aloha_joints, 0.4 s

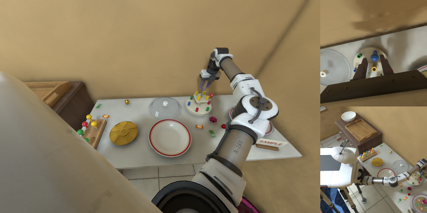R joints 16 101 -89 52 -81 87 -2, 929 142 922, 15 12 -98, 62 -78 0, 36. Torso joints 536. Base. Head 34 44. Camera 238 46 1332, 60 40 -69, 56 -83 0
[0.286, 1.767, -1.548, 0.904, -1.422, 1.521, -0.038, 0.33, 0.536, 0.000, 0.000, 0.000, 0.592, 0.766]

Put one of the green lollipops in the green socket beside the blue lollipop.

[0.360, 1.845, -1.479, 1.152, -1.359, 1.572, 0.033, 0.33, 0.536, 0.000, 0.000, 0.000, 0.592, 0.766]
